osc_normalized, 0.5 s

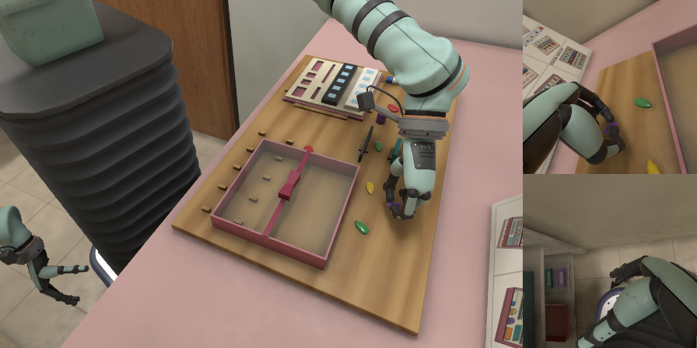R 136 -236 552, 67 57 -47, -5 -60 -80, 81, tips 13 -10 103, 18 89 104, 3 90 105. L 595 177 839, -13 -14 -98, -75 66 0, 2, tips 14 -28 91, 16 -47 91, 5 -38 52. Base. Camera 661 -176 1255, -47 48 -74, 74 68 -2

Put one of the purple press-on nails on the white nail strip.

[0.000, 0.000, 0.000, 0.000, 0.000, 0.000, -1.00, 0.000, 0.000, 0.000, 0.000, 0.000, 0.000, 0.000, 0.000, 0.000, -0.040, 0.060, 0.060, 0.027, 0.014, -0.028, 0.99, 0.000, 0.000, 0.000, 0.000, 0.000, 0.000, 0.000, 0.000, 0.000, 0.000, 0.000, 0.000]
